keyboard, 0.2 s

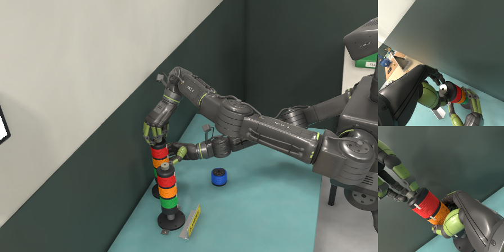R -154 861 1150, -77 20 -60, -61 0 79, 50, tips 15 15 124, 21 78 125, 4 80 125, -12 79 122, -28 88 110. L -154 757 1146, 0 100 -1, 79 1 61, 34, tips 15 -22 124, 24 -71 125, 6 -72 125, -10 -40 66, -22 -39 59. Base. Camera 1798, -3 53 85, 100 6 0

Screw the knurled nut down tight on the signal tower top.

R> x15 L> a1 w1 e1 x5 thumb 0 -5 0 index 0 4 0 middle 0 4 0
